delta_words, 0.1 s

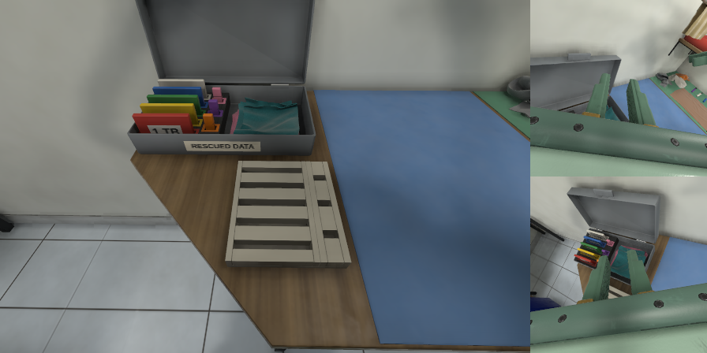R 121 -75 323, -50 63 59, 83 15 54, 24. L -149 -56 320, 67 18 72, 74 -15 -65, 24. Base. Head 0 49. Camera 296, 0 75 66, 100 0 0

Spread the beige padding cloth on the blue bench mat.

R up 26 away 1 tipaway 4 ccw 3 tipright 2 L left 2 up 22 away 1 tipaway 7 cw 1 tipright 1 E500499
